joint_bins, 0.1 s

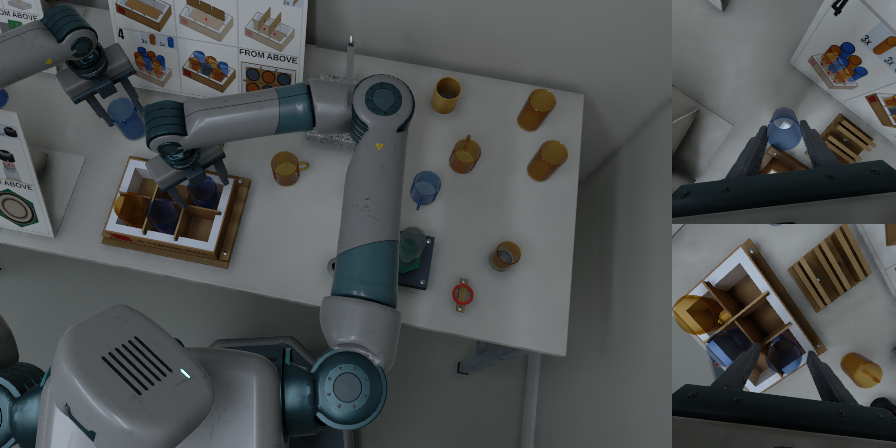R joints 93 15 -88 113 93 -91 67, 484 19 86, 0 0 -100, 51 -86 0, 82. L joints 106 31 -112 87 -75 77 -97, 673 193 82, 0 0 -100, 51 -86 0, 57. Torso joints 602. Base. Camera 35 -215 1150, 32 -3 -95, -5 -100 1

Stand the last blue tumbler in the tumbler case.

132 129 131 128 133 126 127 164 131 128 129 128 131 131 128 93 128 128 128 128
